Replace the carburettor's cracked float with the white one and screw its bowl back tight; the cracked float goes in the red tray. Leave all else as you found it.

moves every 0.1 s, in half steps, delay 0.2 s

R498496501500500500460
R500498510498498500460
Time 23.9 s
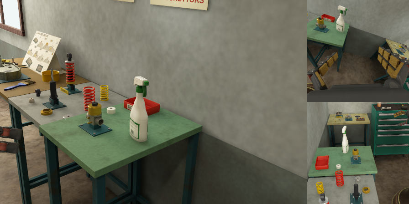C521 R430577382574541554567465435132e367446360

R503498523494494501460
R506500545489490503500
R509502566484486506500
R512504585480482507460
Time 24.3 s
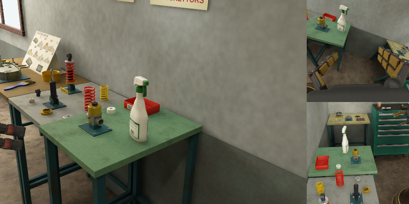C521 R431577385572543554569463438130e368445362

R516504596478478507460
R516504603475476508460
R516504603475476508460
R514502602476476506460
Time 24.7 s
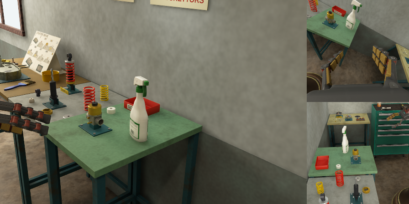C521 R434579403561556556579459455098e372440377

R514502602476476506462
R514502602475474508500
R516502603475474508500
R516504603475476508500
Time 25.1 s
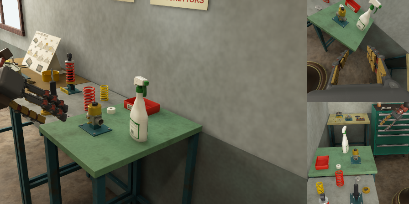C521 R438581426547570554588458478061e374434396

R516504605476476506500
R516502603476476506500
R514502602475476508500
R515502600475476508500
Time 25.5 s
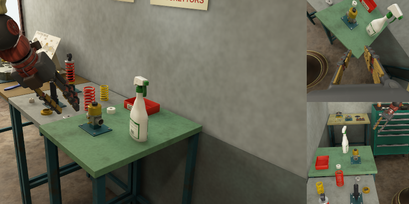C521 R442582448533582547592462502046e375431412

R517502599478476507500
R515502592480478505500
R513502583482480506500
R510500577482480506500
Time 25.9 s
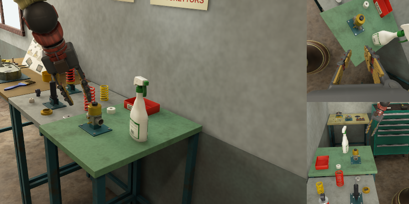C521 R446584470520591535592470525046e381429428

R512500577482480508500
R513502581480480507500
R514504588478480507500
R514504594476478506500
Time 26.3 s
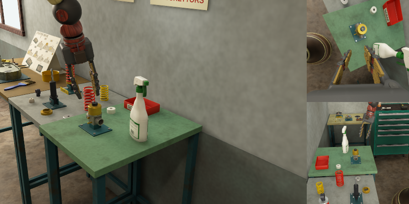C521 R449585487510597524588480543046e386431441

R516502593478478507500
R515500582480480505500
R511500564484484504500
R507500545489488503500
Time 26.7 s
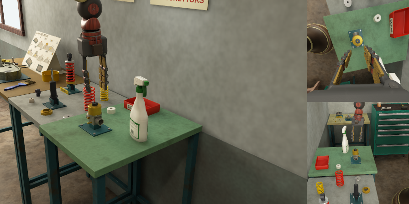C521 R452586508502600507581494559046e390440457

R504498526496492501500
R500496508
hold
hold
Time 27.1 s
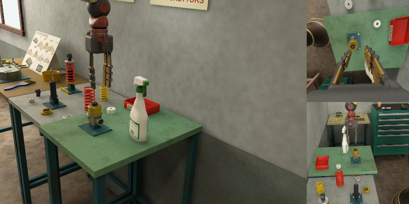C521 R454587517500600500576500565046e392447466

hold
hold
hold
hold
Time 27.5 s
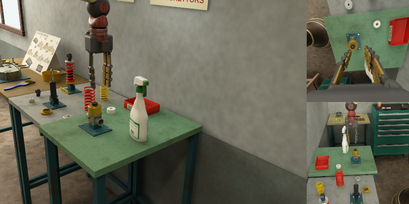C521 R454587517500600500576500565046e392447466

R499494496
hold
hold
hold
R500496498500528500490
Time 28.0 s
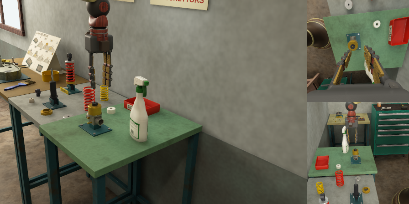C521 R454586516500600500576500565046e392447466

R499496496500560500500
R499496496500586500500
R499496498500600500500
R500496498500600500500
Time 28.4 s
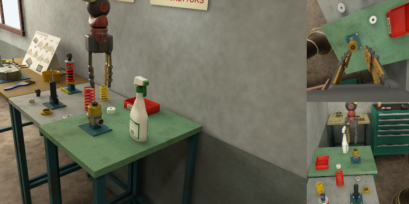C521 R454586516500600500595500532042e392447466

R499498498500590500500
R495504495500570500500
R490512489500550500500
R487518486502540500500
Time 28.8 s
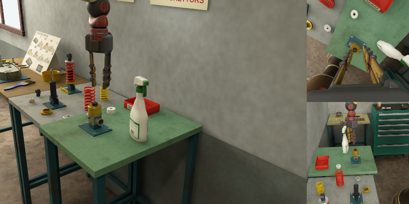C521 R454587516500600500595500468036e392447466

R485522484502536500500
R485522484500534500500
R487520486500530500500
R488516489500522500500
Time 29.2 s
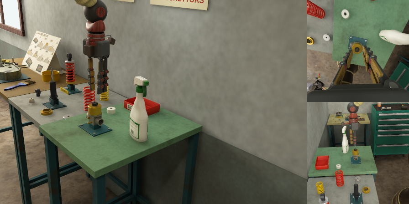C521 R451591514500600500584500445036e392447466

R492510492500514500500
R497502495500508500500
hold
hold
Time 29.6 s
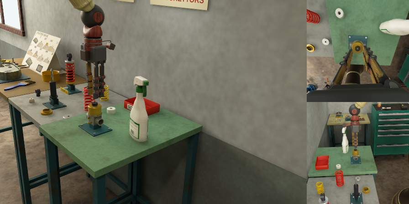C521 R449595512500600500574500433036e393448466

hold
R499506498500500500497
R499516498
R499524498
R500524498
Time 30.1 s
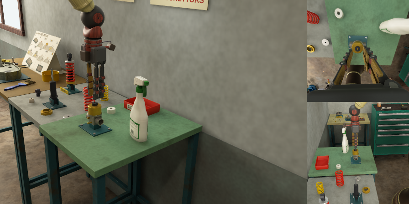C521 R449596512500600500574500433036e393449467

R499522498
R499518498500498500500
R499510498
hold
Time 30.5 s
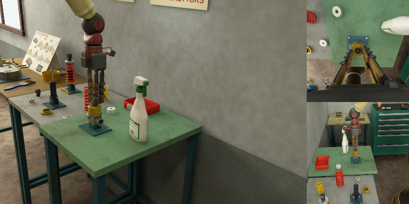C521 R449602512500600500574500433033e395452468

hold
R499496498502500499479
hold
R499496498500500500500
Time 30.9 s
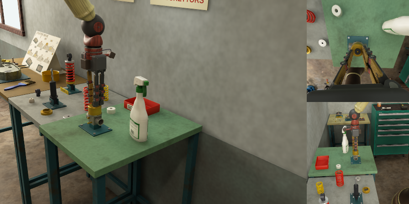C521 R449603512500600500574500433033e396453469

R500496498
hold
hold
hold
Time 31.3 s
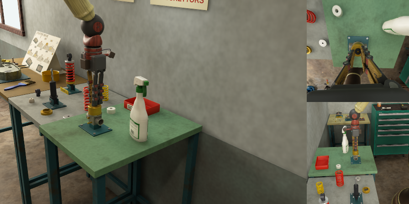C521 R449603513500600500574500433020e396453469

hold
hold
R501496496500500500490
hold
